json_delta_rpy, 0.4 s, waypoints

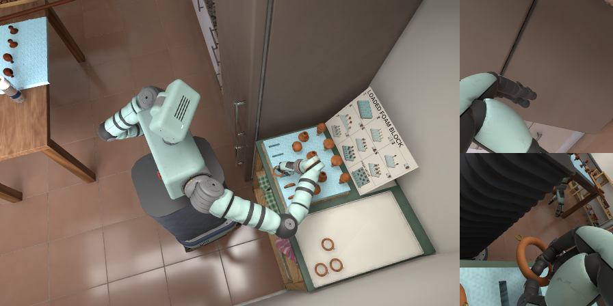R 423 -202 923, -2 4 -100, -59 81 4, 0, tips 14 29 90, 16 47 91, 6 37 55. L 83 384 692, 17 29 -94, -98 8 -16, 81, tips 13 10 103, 18 -89 104, 3 -90 105. Base. Camera 24 -556 2216, 15 39 -91, 90 -43 -3

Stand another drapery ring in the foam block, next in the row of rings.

{"right": {"position": {"x": 0.3, "y": 5.6, "z": -11.5}, "rotation": {"roll": 0.5, "pitch": -0.2, "yaw": -0.8}, "thumb": {"thumb_x": 0.3, "thumb_y": 2.7, "thumb_z": -1.0}, "index": {"index_x": 0.3, "index_y": -2.5, "index_z": -1.2}, "middle": {"middle_x": 0.0, "middle_y": 0.0, "middle_z": -0.1}}, "left": {"position": {"x": -0.4, "y": -0.7, "z": 0.5}}}
